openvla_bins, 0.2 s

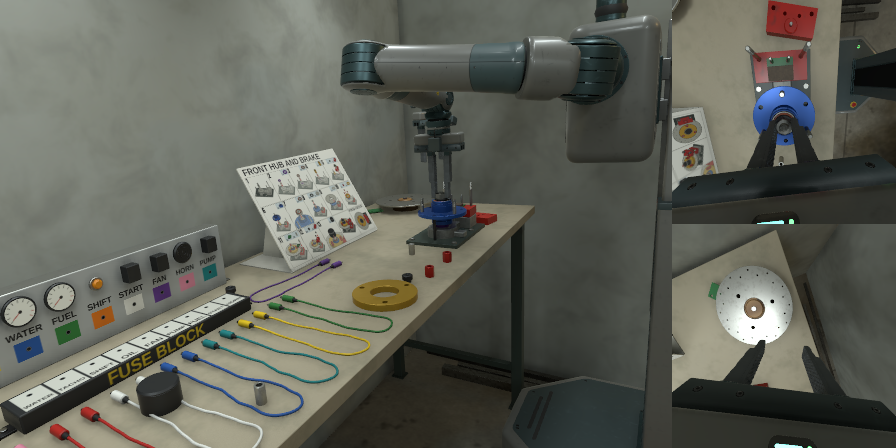R 353 -243 1717, 9 97 24, 90 -19 40, 69. L 296 -87 1327, 9 97 24, 86 4 -50, 26. Base. Camera 394, -9 -97 -24

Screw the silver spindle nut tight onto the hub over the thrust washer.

128 128 128 128 128 128 137 128 128 128 126 129 128 76 128 128 128
